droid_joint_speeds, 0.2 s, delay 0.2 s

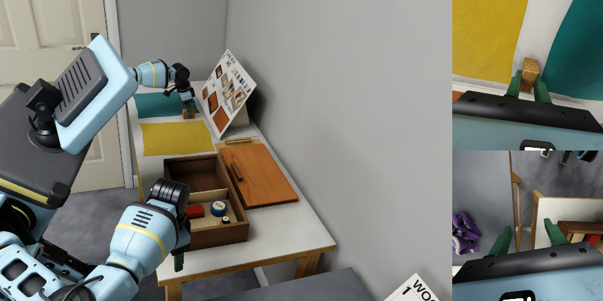R joints 135 45 -88 113 -77 96 -140, 462 -193 146, 1 0 -100, -48 87 0, 66. L joints 129 80 -103 53 97 -75 -13, 463 753 36, 20 5 -98, -26 96 0, 25. Torso joints 341. Base. Camera 520 -810 920, 7 81 -58, 100 -4 7

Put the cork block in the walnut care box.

[0.00, 0.00, 0.00, 0.00, 0.00, 0.00, 0.00, 0.40, 0.38, 0.04, 0.28, 0.26, -0.36, -0.55, 0.24, 1.00, 0.000, 0.000, 0.000, 0.00]
